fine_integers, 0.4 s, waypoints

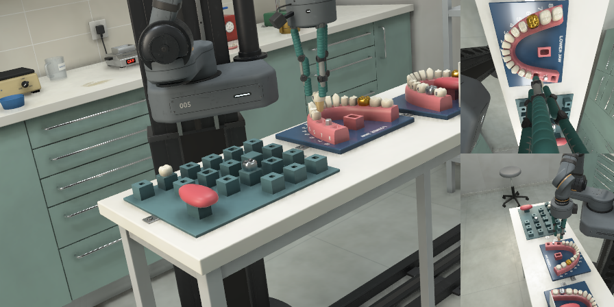R 254 256 83, 1 -1 -100, 37 93 -1, 25. Base. Camera 1458 -62 390, -94 9 -32, 14 98 -14
25398,25564,8311,5908,30779,-128,2504,0,0,0

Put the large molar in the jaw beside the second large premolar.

25423,25614,6262,5910,30774,-126,2105,-1,3,1
